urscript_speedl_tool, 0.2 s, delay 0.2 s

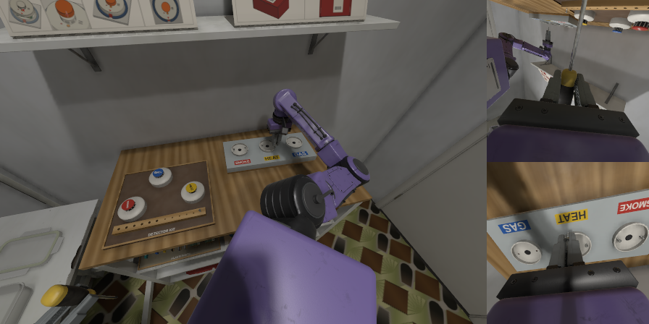R 153 520 575, -1 100 -1, -98 -1 -20, 8. L -344 453 10, 46 6 89, -89 0 46, 28. Base. Head -62 49. Camera 647, 0 76 66, 100 0 0

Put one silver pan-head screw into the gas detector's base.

speedl(in_tool([-0.090, -0.159, 0.027, 0.00, 0.00, 0.00]), a=5) # right
rq_move(255) # right
speedl(in_tool([0.000, 0.000, 0.000, 0.00, 0.00, 0.00]), a=5) # left
rq_move(255) # left
set_base([0.000, 0.000, 0.00])
set_head([0.00, 0.00])
